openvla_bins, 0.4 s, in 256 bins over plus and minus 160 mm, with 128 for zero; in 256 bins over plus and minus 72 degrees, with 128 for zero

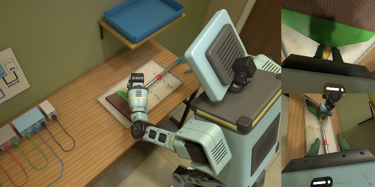R 261 -157 1464, -92 31 25, -39 -83 -39, 55. L -35 18 1545, -8 47 88, -71 -64 28, 26. Base. Camera 1285, 6 -58 -81

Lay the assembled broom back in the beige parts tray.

128 128 128 128 128 128 127 128 129 129 126 127 128 102 128 128 128
